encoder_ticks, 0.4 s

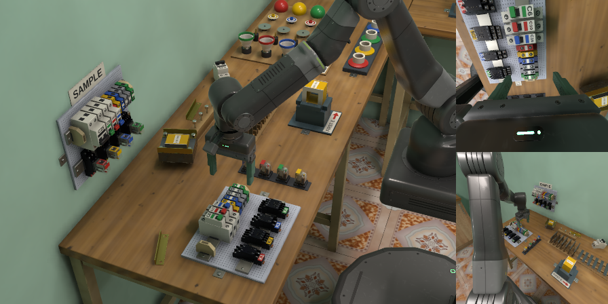R joints -43 44 78 0 58 134, 503 322 113, 0 0 -100, 100 -1 0, 87. Torso joints 465. Base. Camera 48 1303 1058, 33 -70 -63, -92 -40 -3
1561,2549,2933,2045,2711,3570,87,465,0,0,2048

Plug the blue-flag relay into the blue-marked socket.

1673,2501,3031,2045,2661,3465,38,465,0,0,2048
